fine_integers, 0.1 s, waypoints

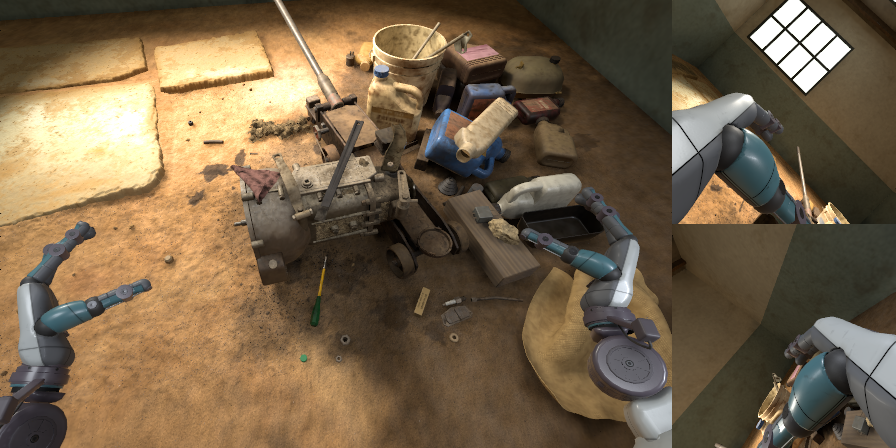R 631 -468 450, 93 37 3, 36 -92 13, 119, tips 21 -14 152, 30 130 154, 6 130 155. L 669 310 450, 70 -72 -4, -70 -67 -25, 119, tips 21 13 152, 30 -130 154, 6 -130 154. Camera 338 -12 929, 58 -9 -81, -16 -99 0
63102,-46792,45014,-20100,-5262,-21177,11900,2128,-1355,15192,2995,12956,15362,574,13024,15452,66890,31008,44973,17544,-10235,18803,11900,2136,1348,15195,2993,-12955,15362,577,-13005,15449

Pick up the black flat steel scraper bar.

63926,-46458,45013,-19714,-5373,-20687,11900,2128,-1055,15292,2995,12655,15462,574,12724,15452,67083,30856,44970,17546,-10238,18801,11900,2136,1048,15295,2993,-12655,15462,577,-12705,15449
